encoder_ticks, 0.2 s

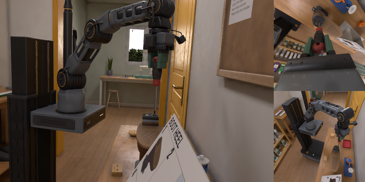R joints 30 37 49 0 94 -85, 535 -274 375, 0 0 -100, 82 -57 0, 31. Torso joints 505. Base. Camera 637 -1035 390, -21 97 -14, 97 22 5
2389,2465,2601,2046,3123,1081,31,505,0,0,2048

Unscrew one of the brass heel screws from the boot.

2389,2469,2599,2047,3118,785,21,505,0,0,2048
